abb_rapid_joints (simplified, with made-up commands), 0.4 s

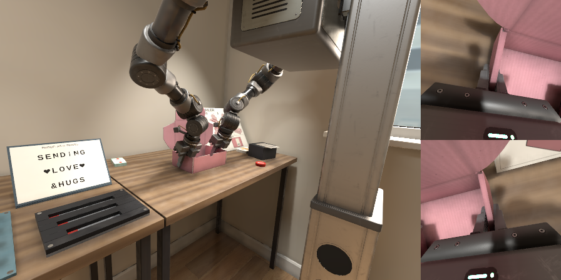R joints 60 31 -115 96 -31 -52 -39, 486 -217 33, 46 -2 -89, -6 -100 -1, 13. L joints 59 -2 -112 71 -47 -49 -27, 498 -9 23, 47 -2 -88, -4 -100 -1, 9. Torso joints 916. Base. Camera -147 540 299, 64 -74 -19, -75 -66 5
T_ROB_R: MoveAbsJ [60.4,31.1,-114.8,96.1,-31.4,-52.2,-39.0], v10, fine, tool0;
T_ROB_R: g_MoveTo 13.5;
T_ROB_L: MoveAbsJ [58.6,-2.2,-112.4,71.3,-47.2,-49.0,-26.8], v10, fine, tool0;
T_ROB_L: g_MoveTo 9.3;
Set_torso [915.8];
Set_base [0.0,0.0,0.0];

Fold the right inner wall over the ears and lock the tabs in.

T_ROB_R: MoveAbsJ [59.3,29.8,-116.9,93.0,-26.2,-53.0,-41.7], v40, fine, tool0;
T_ROB_R: g_MoveTo 8.3;
T_ROB_L: MoveAbsJ [58.0,-2.6,-114.6,70.5,-43.6,-50.5,-27.8], v30, fine, tool0;
T_ROB_L: g_MoveTo 6.6;
Set_base [0.1,0.0,0.0];
